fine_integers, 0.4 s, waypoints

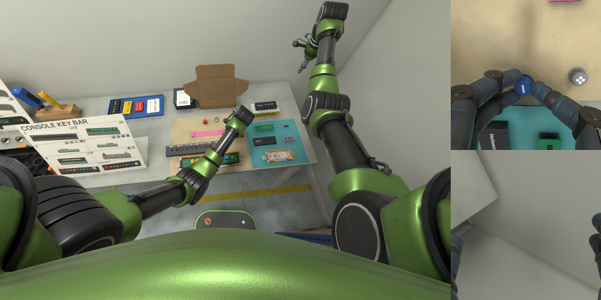R 859 -358 307, 70 -12 -71, 70 -12 71, 126, tips 0 -75 146, 12 74 147, -12 74 147. L 580 -64 38, -5 0 -100, 100 2 -5, 8, tips 0 13 145, 12 -12 146, -12 -12 146. Camera 98 -1 835, 43 1 -90, 2 -100 0
85908,-35800,30731,18849,15818,6589,12610,0,-7489,14557,1151,7370,14671,-1152,7370,14671,58040,-6366,3809,-21791,-22209,540,775,0,1298,14457,1152,-1211,14621,-1151,-1164,14603

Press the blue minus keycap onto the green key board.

85876,-35777,30749,18844,15816,6586,12610,0,-7483,14560,1152,7360,14675,-1151,7360,14675,49934,-1523,7930,-22431,-21242,645,0,0,251,14009,1152,-352,14262,-1152,-310,14239
